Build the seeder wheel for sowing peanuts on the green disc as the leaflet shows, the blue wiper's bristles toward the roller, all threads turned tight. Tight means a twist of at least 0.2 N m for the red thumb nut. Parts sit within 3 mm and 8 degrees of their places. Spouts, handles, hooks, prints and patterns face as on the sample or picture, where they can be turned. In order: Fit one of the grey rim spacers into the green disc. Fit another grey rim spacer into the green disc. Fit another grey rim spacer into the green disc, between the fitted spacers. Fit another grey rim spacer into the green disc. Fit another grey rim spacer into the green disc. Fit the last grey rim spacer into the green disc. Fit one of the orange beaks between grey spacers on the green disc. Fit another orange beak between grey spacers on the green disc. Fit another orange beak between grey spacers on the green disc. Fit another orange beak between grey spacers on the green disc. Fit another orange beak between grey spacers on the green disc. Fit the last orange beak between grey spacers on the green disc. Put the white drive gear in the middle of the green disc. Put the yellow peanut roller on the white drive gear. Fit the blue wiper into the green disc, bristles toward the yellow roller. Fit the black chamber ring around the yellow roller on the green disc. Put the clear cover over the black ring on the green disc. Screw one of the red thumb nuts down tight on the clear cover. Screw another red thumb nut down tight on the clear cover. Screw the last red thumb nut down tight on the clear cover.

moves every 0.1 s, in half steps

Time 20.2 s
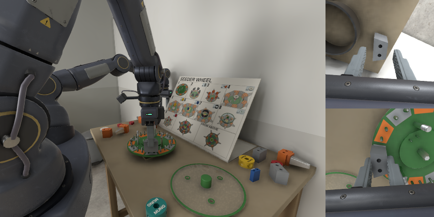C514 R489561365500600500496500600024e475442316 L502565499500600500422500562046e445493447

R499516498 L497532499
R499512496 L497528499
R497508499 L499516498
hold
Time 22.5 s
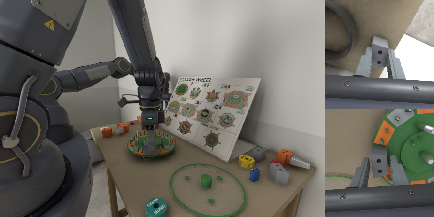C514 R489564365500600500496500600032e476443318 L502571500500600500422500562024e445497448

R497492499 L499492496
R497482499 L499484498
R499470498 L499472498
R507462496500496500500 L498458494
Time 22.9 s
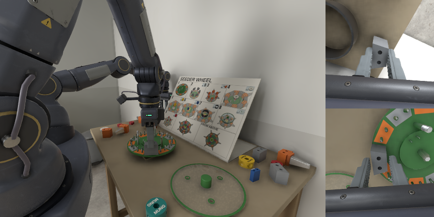C514 R489560365500600500496500600032e475442316 L502568500500600500422500562024e445495447

R520460491500492500500 L495448491
R544468486500482500500 L490450476500494500500
R574482481500468500500 L483454453500484500500
R596492473500458500500 L472462427500476500500
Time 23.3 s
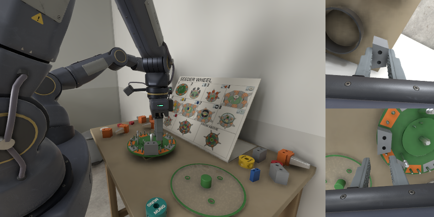C514 R498554362500600500482500598032e477441309 L500558495500600500419500558024e441483445

R610496469500452500500 L464476407500470500500
R612498470500452500514 L464488394500466500500
R619500470500448500500 L465494383500462500500
R620500468502446499500 L467498378498462501500
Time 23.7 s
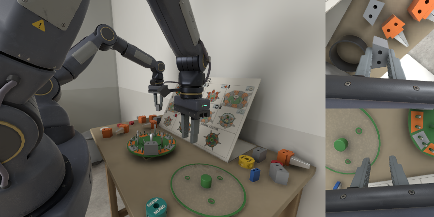C514 R523553356499600500448500586032e488447305 L493554474501600501407500536024e432461435

R622500467501446497500 L476500378498460501500
R624504467499446498500 L484500377498458501500
R622512469499446498500 L495500380498460501500
R624520469499446498500 L503498377498460501500
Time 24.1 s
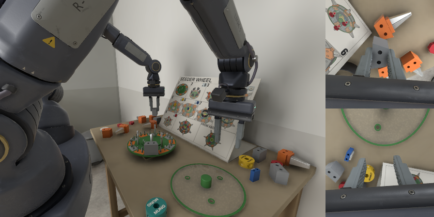C514 R549554348499600500419500559046e500457302 L489555448501600500400501507024e429450423

R621528470500446500500 L512498381501460502500e513480450
R611534473502450499500 L524498383500460500500e521488449
R595534476501458497500 L534500382498460501500
R572526481499468498500 L540498382498458501500
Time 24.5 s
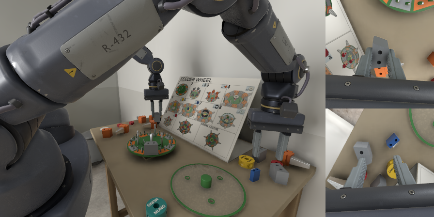C514 R573561342499600500404499527046e512473302 L493555422500600500403500478024e433447411

R539514492499480498500 L546498387500460500500
R518506498499490498500 L547500392500462500500
L539504412500468500500
L529506434499476498500
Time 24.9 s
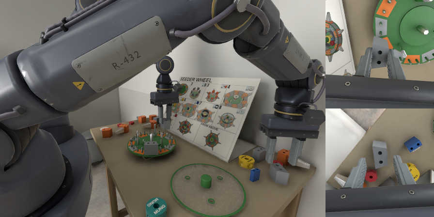C514 R579564340499600500402499518046e515479303 L503555400499600500412500452024e441448397

L516506464499488498500
L506504486499494498500
L501502496
hold
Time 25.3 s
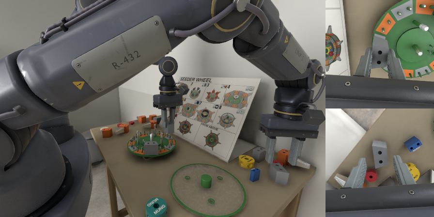C514 R579564340500600500402500518046e515478303 L505556395500600500416500446024e443449393

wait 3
R496496501 L497500503
hold
hold
L498498501
hold
hold
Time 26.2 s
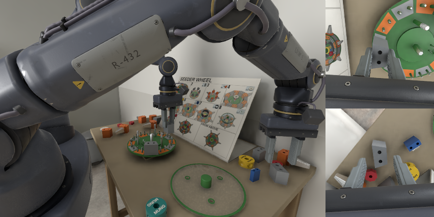C514 R579563340500600500402500518046e515478303 L505556395500600500416500446024e443449393

L498502501
L499506503
L499508503
L498510501
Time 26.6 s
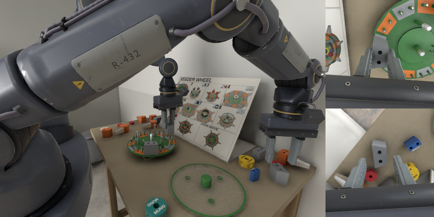C514 R579563340500600500402500518046e515478303 L505558395500600500416500446024e443450394

R497502503 L498512501
R497508503 L498514501
R497520503500498500500 L496516501
R496530501 L496518501
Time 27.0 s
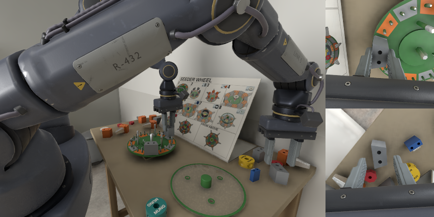C514 R579566341500600500402500518046e516479304 L505561395500600500416500446024e445451393

R496530501 L498514501
R498518501 L497508499
R498508501
hold
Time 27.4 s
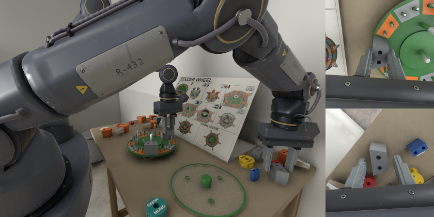C514 R579571341500600500401500517046e517482304 L505563395500600500416500446024e446452393

hold
R497496499502500499460
R497496499502500499460
R498498501500500500460
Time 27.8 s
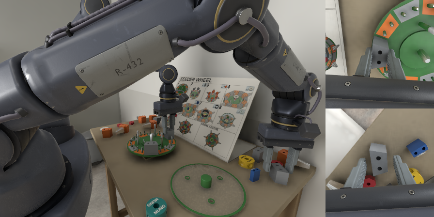C514 R579571341500600500401500517046e517481304 L505563395500600500416500446024e446452393

hold
R498498501499500498469
hold
hold
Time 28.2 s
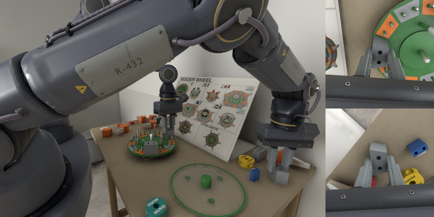C514 R579571341500600500401500517024e516481304 L505563395500600500416500446024e446452393

hold
hold
hold
L498500501500500500510
L498500501500500500508
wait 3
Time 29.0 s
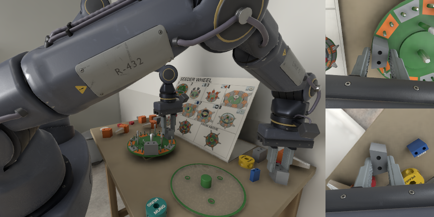C514 R579571341500600500401500517024e516481304 L505563395500600500416500446032e446452393

hold
R498496501 L498494501
R498494501 L498484501
R498486501 L496468501
R496472499 L493442504
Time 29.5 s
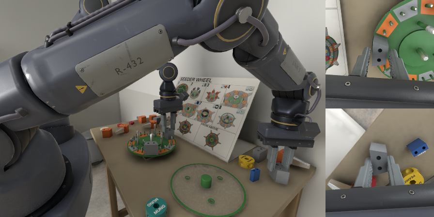C514 R579570341500600500401500517024e516481304 L505560395500600500416500446032e444451393

R496460499 L488426516
R494450502 L475424540500498500500
R491448505 L460444565500494500500
R475452512500502500500 L446470593500492500500
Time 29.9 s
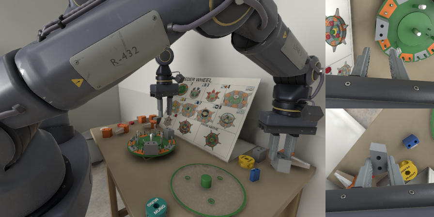C514 R578560341500600500401500517024e514476303 L501546403501600500417501445032e434444397

R452460522500506500500e481464493 L442488613500492500535
R425474535500510500500 L447496622500492500500
R405488543500512500500 L459502622500492500500
R388496551501512502500 L472510629501492502500
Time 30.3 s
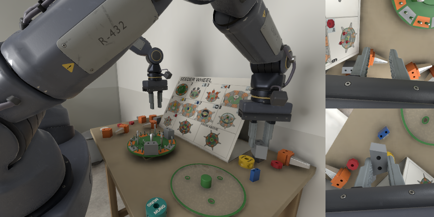C514 R564555348501600500403501524024e508466302 L491545428501600500420500440039e428443408

R384498552501512502500 L485524629501492502500
R382498552501514502500 L494546626500492500500e533546565
R384498552498514501500 L501562613500494500500
R382498552498514501500 L503568589502494499500
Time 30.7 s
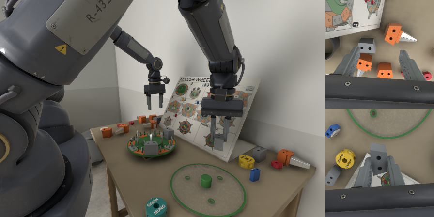C514 R540555360500600500406500533024e499456306 L490553455499600499423499436067e434452421

R382498552501514502500 L506562557
R382498552503514501500 L504540526
R393500547500514500500 L502518506
R410502539500512500500 L499506498
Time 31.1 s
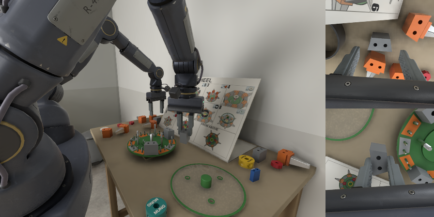C514 R516555372500600500410501543024e491450313 L491563463500600500424500435067e439459426

R434504530501508502500
R461506517501504502500 L499498498
R481506506
R494504500
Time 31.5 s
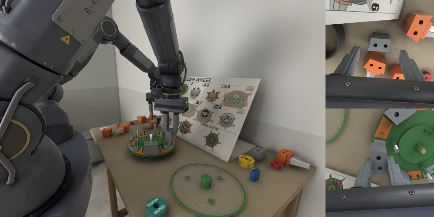C514 R507556377500600500411500546024e488450317 L491563463500600500424500435067e439459426

hold
hold
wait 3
R501500497 L499498496
hold
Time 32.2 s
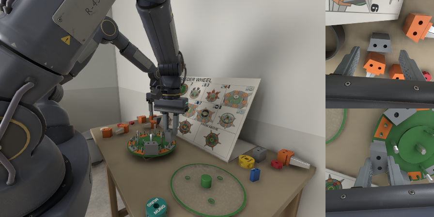C514 R507557376500600500411500546024e489450317 L491563463500600500424500435067e439459425

hold
L499498498
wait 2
R497502499
R497506499
R497512499 L498502501
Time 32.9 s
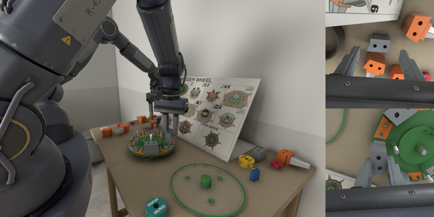C514 R507557376500600500411500546024e489450317 L491563463500600500424500435067e439458425

R498514501 L498508501
R500512500 L497516499
R499512498 L497524499
R499516498 L499528498
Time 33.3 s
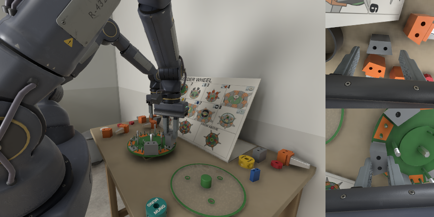C514 R507560377500600500411500546024e490451319 L491567463500600500424500435067e440460426

R497518499 L499524498
R499512498 L499514498
R499506498 L499506498
hold
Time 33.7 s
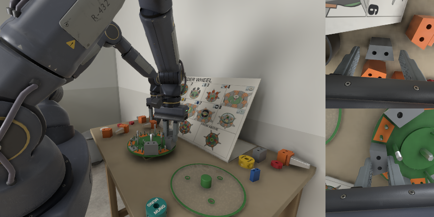C514 R507563377500600500411500546024e491452320 L491571463500600500424500435067e441462427

hold
L497498499500498500460
L497498499500498500460
L499498498500500500460
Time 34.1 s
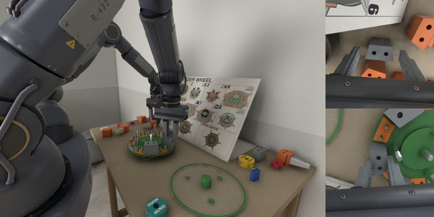C514 R507563377500600500411500546024e491452320 L491571463500600500425500434066e441462427

hold
L499498498500500500460
L498498501500500500490
L498498501500500500490
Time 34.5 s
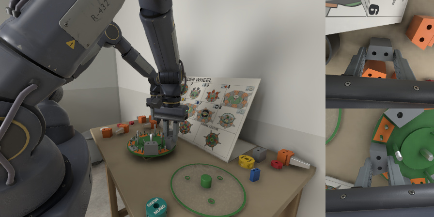C514 R507563377500600500411500546024e491452320 L491571463500600500425500434045e441462427

L499498498500500500490
L499498498500500500490
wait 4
R497500499500500500510
R497500499500500500508
hold
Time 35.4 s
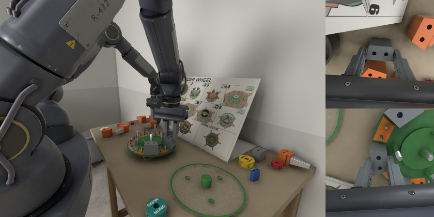C514 R507563377500600500411500546024e491452320 L491571463500600500425500434045e442462427

hold
L499496498
R499496498 L499486498
R499488498 L499470496
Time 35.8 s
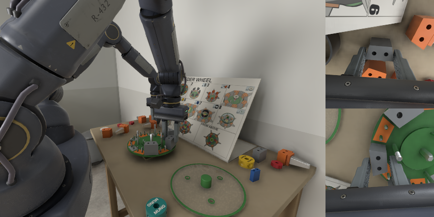C514 R507563377500600500411500546032e491452320 L491570463500600500425500434045e441462427

R499474498 L498446494
R499462496500502500500 L497426484500506500500
R498456492500504500500 L497420463500514500500
R498456482500508500500 L498428435500522500500
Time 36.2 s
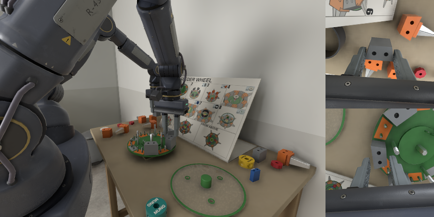C514 R506556376500600500412500547032e488450317 L490556459500600500422500438045e435454423

R502464460500520500500 L497450406500530500500
R504476434500536500500 L495474386500538500500
R504488406500550500500 L495488378500542500500
R504496387500558500500 L495496373500544500500
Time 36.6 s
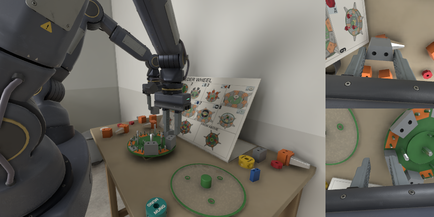C514 R507551363500600500426500568032e483444306 L489549437500600500408500461045e429446414

R503498379500562500500 L496502375500542500500
R504500375500566500513 L495512380498540501500
R505504377500566500500 L494526401498534501500
R505512377498566501500 L495536426498526501500
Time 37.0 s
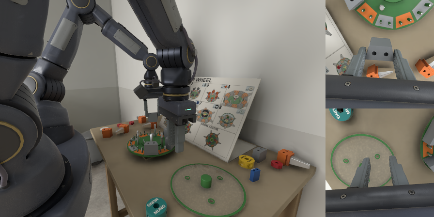C514 R508551337500600501465499594033e474439291 L488552412500600500401500489045e428443407

R504522375498566501500 L496530455500514500500
R505530379497564499500 L498516482500506500500
R503536379499564498500 L498508494
R503536390500560500500
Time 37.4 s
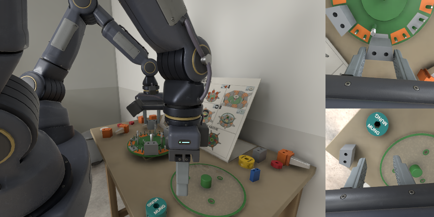C514 R508558311500600500513500599045e468438282 L488557406500600500400500496045e431444405

R503532405498550501500
R503524432498536501500
R500514460499522498500
R498504482499510498500
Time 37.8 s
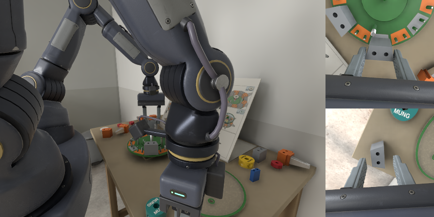C514 R509563295500600501541500591045e469439279 L488557406500600500400500496045e431444405

R498500494
hold
hold
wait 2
L496498501
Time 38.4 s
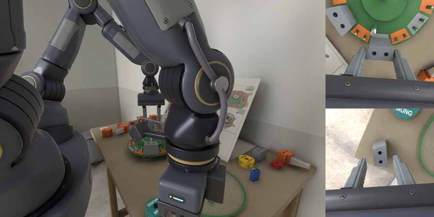C514 R509563294500600500542500591045e469439279 L488557406500600500400500496045e431444405

hold
R496498501
L498500501
hold
